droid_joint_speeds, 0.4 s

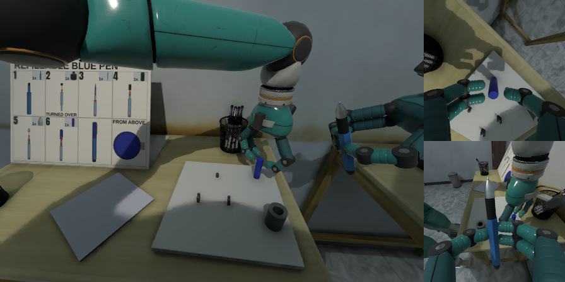R joints 103 75 -130 102 14 41 141, 424 -174 159, 1 85 -52, 100 -2 0, 9, tips 0 -14 129, 12 11 129, -12 12 130. L joints 84 9 -68 57 70 -85 103, 494 -80 59, 0 0 -100, -77 -64 0, 27, tips 0 23 130, 12 -22 130, -12 -22 130. Torso joints 472. Base. Head 6 32. Camera 197 9 296, 85 9 -52, 10 -99 0

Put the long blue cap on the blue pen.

[0.00, 0.00, 0.00, 0.00, 0.00, 0.00, 0.00, 1.00, 0.000, 0.000, 0.000, 0.000, 0.000, 0.000, 0.000, -0.004, -0.001, -0.02, -0.02, -0.01, -0.04, -0.02, 0.03, -0.02, 0.78, 0.000, 0.000, 0.000, 0.000, 0.000, 0.000, 0.000, 0.000, 0.000, 0.000, 0.000, 0.000, 0.000, 0.00, 0.00]
